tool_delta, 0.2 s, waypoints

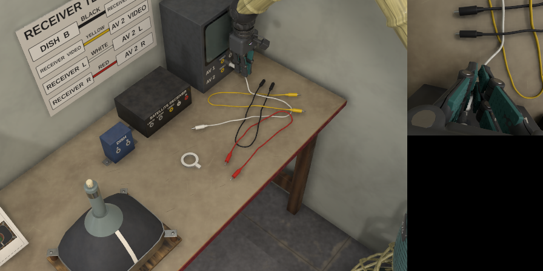R 96 1064 1175, 1 100 -1, -70 0 -72, 6. Base. Camera 1119, -2 77 64, 100 3 0

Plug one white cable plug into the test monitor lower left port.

R501500500500498500494 B500500500
